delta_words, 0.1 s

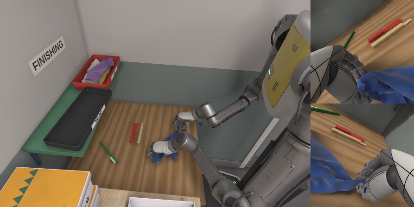R 183 853 726, -14 99 -5, -92 -11 38, 0, tips 19 49 131, 26 61 136, 7 60 135, -11 55 132. L 51 853 541, -5 99 9, 98 7 -18, 41, tips 14 -22 134, 25 -79 135, 6 -79 135, -12 -78 131. Base. Camera 885, 3 66 75, 100 -4 0

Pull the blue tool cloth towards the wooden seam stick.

R right 0t501518491i496484493m500492496r500500500 L right 0 open 1t500501500i500499500m500501500r500499500 B500500500
